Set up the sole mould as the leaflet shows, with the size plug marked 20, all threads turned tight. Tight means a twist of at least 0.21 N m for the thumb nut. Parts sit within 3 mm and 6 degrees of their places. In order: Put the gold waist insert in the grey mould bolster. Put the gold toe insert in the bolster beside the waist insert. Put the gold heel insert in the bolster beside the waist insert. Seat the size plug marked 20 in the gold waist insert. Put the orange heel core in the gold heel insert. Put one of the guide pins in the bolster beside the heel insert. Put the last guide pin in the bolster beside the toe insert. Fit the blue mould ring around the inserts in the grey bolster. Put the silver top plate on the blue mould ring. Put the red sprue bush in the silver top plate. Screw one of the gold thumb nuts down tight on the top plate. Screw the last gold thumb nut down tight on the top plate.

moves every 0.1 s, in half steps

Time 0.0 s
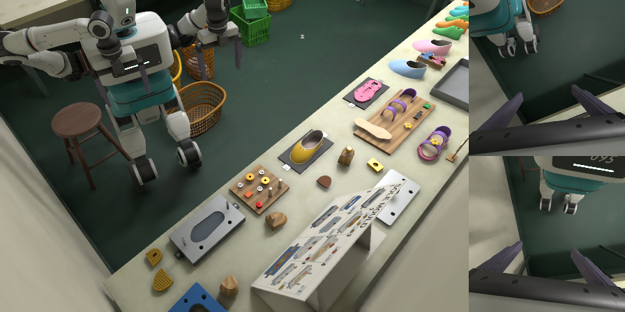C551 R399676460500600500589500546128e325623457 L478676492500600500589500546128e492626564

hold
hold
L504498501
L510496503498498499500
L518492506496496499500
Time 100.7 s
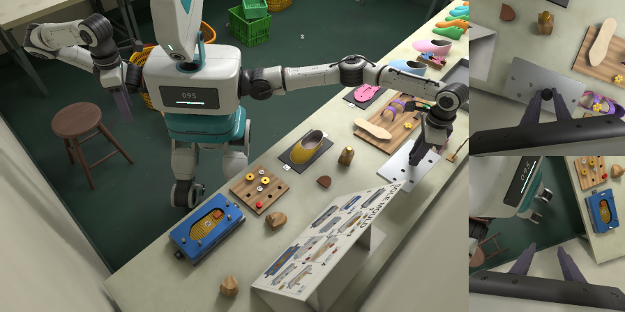C551 R411661425500600500525500403057e350621460 L636707411501600500531500595027e588658465

L459480518e507506546
L459484518e502494545
L455482519498498500500e496476550
L437486529498496500500e490466570
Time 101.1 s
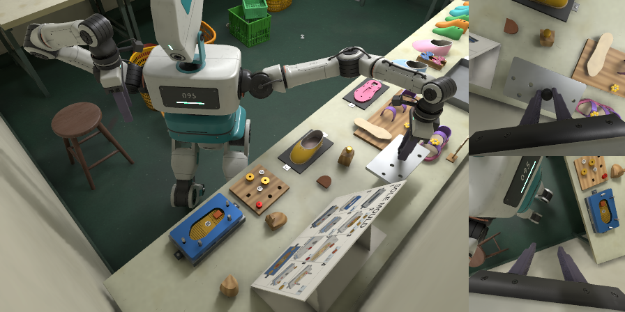C551 R411661425500600500525500403057e350621460 L627705415501600500530500595027e589656476

L419492538500494502500e484466580
L407494543500494502500
L405494543500494502500
L405492541500494502500
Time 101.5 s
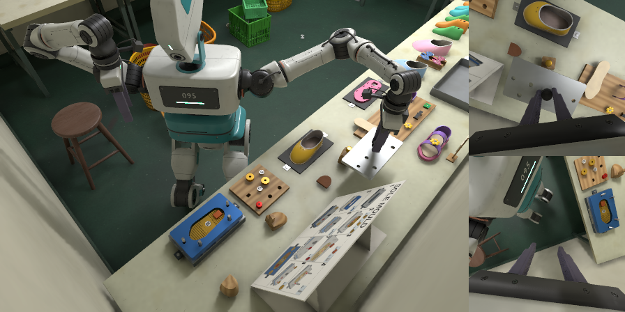C551 R411661425500600500525500403057e350621460 L610705423501600500526500597027e585650493

L405492533500494502500
L402492519500494502500
L400492501499492502500
L401492480498494500500
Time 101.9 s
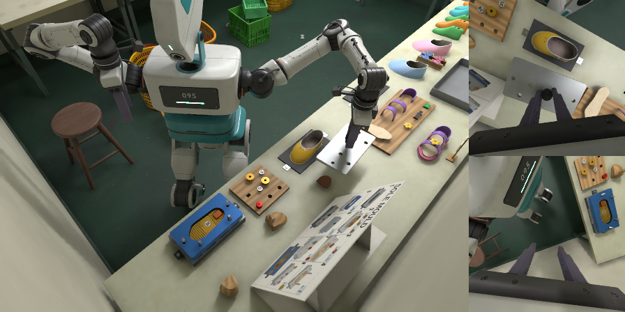C551 R411661425500600500525500403057e350621460 L588705428500600500520500598027e581647502

L405492465500494500500
L410494450500494502500
L411494439499494502500
L415494436496494501500
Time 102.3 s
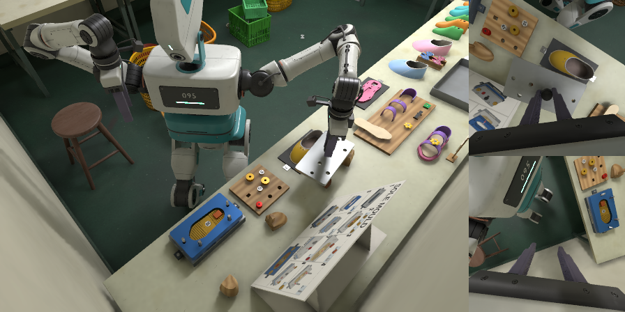C551 R411661425500600500525500403057e350621461 L569705419501600501515499599027e584646491

L415494436496494501500
L415492436499494502500
L415492436499494502500e482464416
L414494434497494503500e469452423
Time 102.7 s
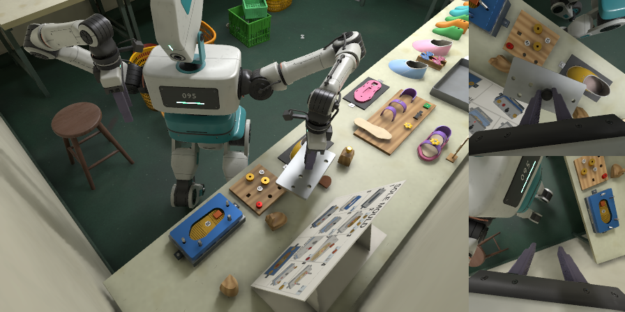C551 R411661425500600500525500403057e350621461 L551705407501600502510498600027e583641473

L414492434497494503500
L414492434497494503500
L412492435497494503500
L412494435497494503500
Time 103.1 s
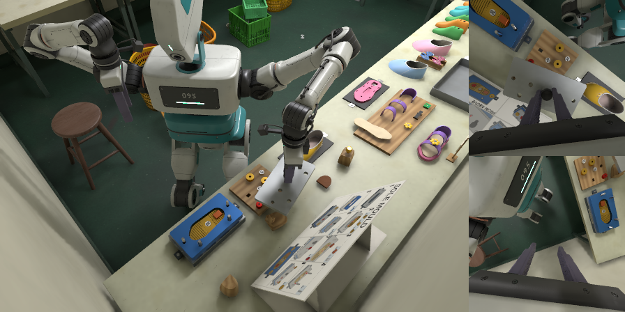C551 R411661425500600500525500403057e350621461 L532705394501600501505499600027e571629456

L412494435497494503500e448484420
L415492436496496501500e461510415
L420492439497496503500e466522418
L430494447e469526431
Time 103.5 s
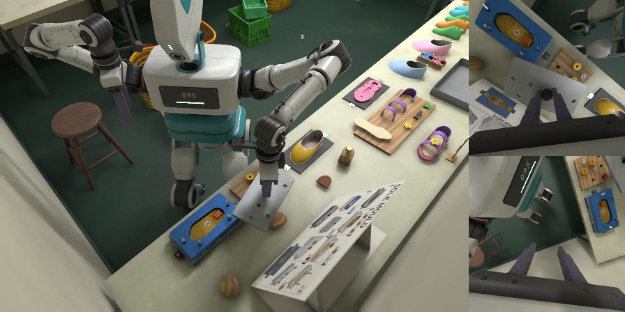C551 R411661425500600500525500403057e350621461 L515705381501600501500499600027e560628439

L442494456e474526444
L458492469e481520461
L473492480e486512475
L487494489
